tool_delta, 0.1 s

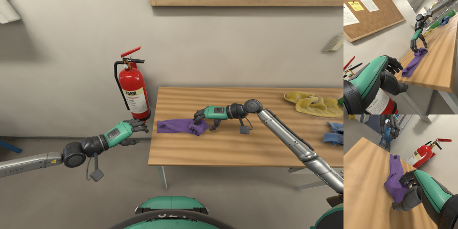R 158 463 332, -20 98 8, -92 -21 34, 66, tips 15 6 124, 21 88 125, 4 87 125, -12 88 121, -27 89 109. L -130 431 255, 47 79 38, -61 61 -51, 44, tips 15 -18 124, 21 -77 125, 4 -76 125, -12 -77 121, -27 -78 109. Base. Head 0 43. Camera 1316, 0 75 66, 100 0 0

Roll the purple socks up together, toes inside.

R500498508499500500497t500501500i500498500m500500501r500499500l499500500 L500500500500500500501t500500501m500500500r500500500l500500500 B500500500
